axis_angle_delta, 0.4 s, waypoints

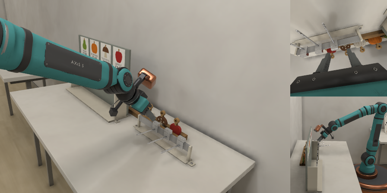R 640 -94 882, 63 -21 -75, 33 95 0, 52. Camera -36 -448 1271, 81 45 -38, 50 -86 7

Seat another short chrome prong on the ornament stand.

position: 0.3 -1.8 -0.7; rotation: -0.83 0.03 -0.56 0.3
